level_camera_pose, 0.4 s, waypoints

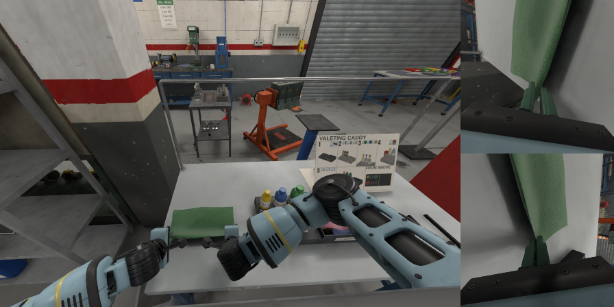R 3 629 282, -4 77 64, -5 -64 77, 3. L -236 624 272, -6 76 65, 4 65 -76, 12. Base. Camera 1455, 0 62 79, 100 0 0
R501657320496577564495436577003 L441656318494576565504565424012 B500500500

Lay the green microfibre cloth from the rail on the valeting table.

R501657320497577564495436577020 L441656318494576565504565424024
